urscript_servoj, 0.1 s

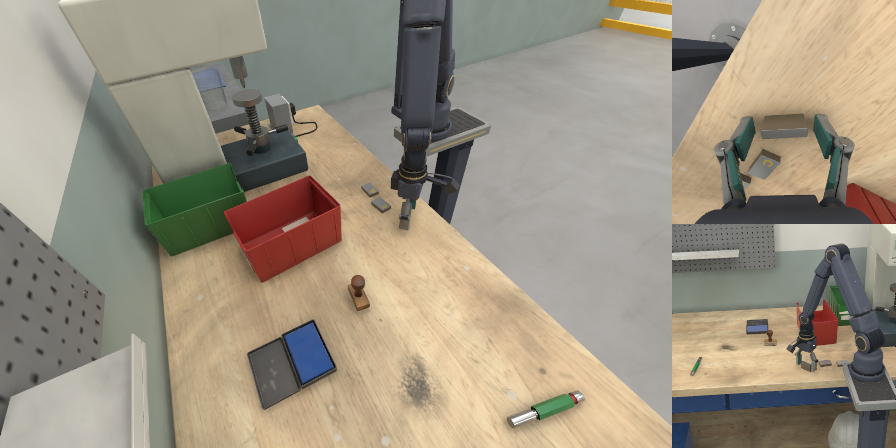R joints -32 28 13 134 -17 19 107, 318 205 21, -1 1 -100, 74 68 0, 72. Camera 710 666 596, -26 -65 -71, -90 44 -7
servoj([-0.5565, 0.4922, 0.2345, 2.3468, -0.2969, 0.3287, 1.8721])
rq_move(65)

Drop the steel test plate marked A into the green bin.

servoj([-0.6598, 0.4808, 0.1377, 2.3475, -0.2102, 0.3204, 2.0783])
